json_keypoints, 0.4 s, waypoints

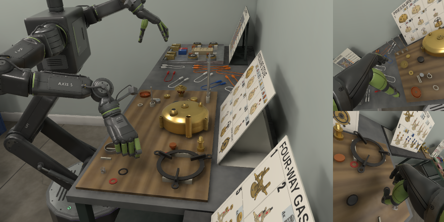R 353 -554 62, -1 0 -100, 61 -79 0, 22, tips 17 21 106, 17 73 108, 6 44 74, -10 40 66, -21 39 60. L 426 2 290, 0 0 -100, -100 0 0, 96, tips 15 12 123, 21 -106 124, 4 -106 125, -13 -107 122, -28 -104 102. Base. Camera 492 -1297 601, -2 89 -46, 100 -1 -5
{"right": {"points": [354.2, -553.7, 181.9, 340.5, -537.4, 62.0, 365.9, -570.5, 61.8], "thumb": [16.7, 21.3, 106.4], "index": [16.5, 72.6, 107.9], "middle": [6.3, 43.6, 74.3], "ring": [-9.6, 39.8, 65.9], "little": [-21.5, 38.9, 59.8]}, "left": {"points": [425.9, 2.2, 409.6, 367.6, 2.2, 289.8, 483.6, 2.3, 289.5], "thumb": [15.0, 12.0, 123.1], "index": [21.1, -105.6, 124.2], "middle": [4.0, -106.2, 125.3], "ring": [-12.6, -106.9, 121.5], "little": [-28.2, -104.4, 102.2]}, "base": [0.0, 0.0, 0.000]}

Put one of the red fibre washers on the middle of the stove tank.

{"right": {"points": [316.2, -601.0, 177.0, 295.8, -592.6, 57.2, 334.5, -608.8, 56.8], "thumb": [16.7, 21.1, 106.5], "index": [16.2, 72.6, 107.8], "middle": [6.2, 43.6, 74.4], "ring": [-9.6, 39.8, 66.0], "little": [-21.4, 38.9, 59.9]}, "left": {"points": [426.1, 2.3, 409.5, 367.7, 2.3, 289.7, 483.7, 2.4, 289.3]}, "base": [0.0, 0.2, 0.000]}
